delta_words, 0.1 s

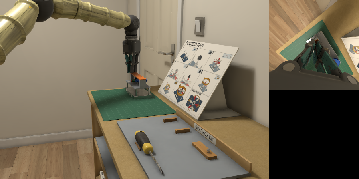R -16 245 1352, 1 100 0, 80 0 -60, 8. Base. Camera 360, 0 25 97, 100 1 0

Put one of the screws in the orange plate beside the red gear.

R right 2 down 3 near 2 open 10 B500500500
